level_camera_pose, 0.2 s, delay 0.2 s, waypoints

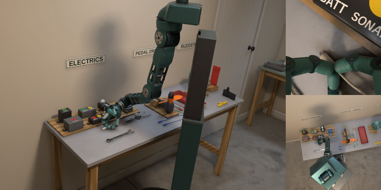R -149 964 1604, -40 84 -37, 63 55 56, 4, tips 0 -9 133, 9 5 136, -10 6 136. Base. Camera 1773, 4 41 91, 100 -9 0
R463741651460584463563555556004t500500500i500500500m500500500 B500500500

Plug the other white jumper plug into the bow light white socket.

R463734651460584463563555556000t500504499i490494493m510494493
